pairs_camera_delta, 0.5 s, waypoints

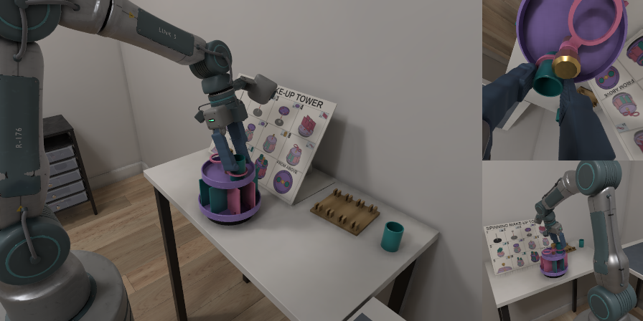R 5 -2 828, 30 91 30, 55 -42 72, 39. Base. Camera 1370, -2 -87 -49

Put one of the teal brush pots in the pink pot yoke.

position x=+0 y=+1 z=+0 rotation rx=+0.0 ry=-0.1 rz=+0.0 grip=+11 | base forward=+0 left=+0 turn_left=+0.0
